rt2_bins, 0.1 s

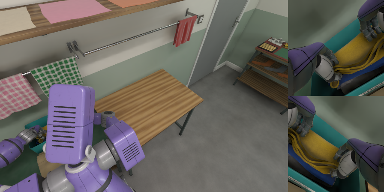R 576 64 93, 5 1 -100, 100 7 5, 30, tips 14 24 124, 21 69 125, 4 69 126, -13 70 121. L 575 206 93, 5 0 -100, -100 2 -5, 29, tips 14 -24 124, 21 -68 125, 4 -68 125, -12 -68 121. Base. Camera -209 -94 1052, 52 -40 -75, -59 -81 2

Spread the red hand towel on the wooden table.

0 127 128 128 129 130 128 157 128 128 128 128 128 128 128 128 128 128 128 128 127 128 128 127 130 128 157 128 129 128 128 127 128 128 127 128 128 127 128 128 128 128
